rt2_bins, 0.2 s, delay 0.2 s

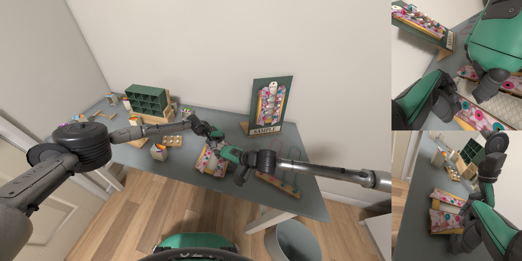R 419 -123 10, 14 7 -99, 74 65 15, 30, tips 17 16 107, 16 79 109, 7 43 75, -10 40 66, -21 39 59. L 534 -99 2, 5 -1 -100, -50 87 -4, 0, tips 16 -38 100, 18 -61 108, 6 -43 74, -10 -40 66, -22 -39 60. Base. Head 0 41. Camera 116 0 538, 70 0 -72, 0 -100 0

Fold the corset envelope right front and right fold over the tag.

0 128 128 128 128 128 128 176 128 128 128 128 128 128 128 128 128 128 128 128 128 128 128 128 128 128 128 128 128 223 128 130 129 128 128 128 128 128 128 128 128 128 128 128 128 128 128 128 128 128
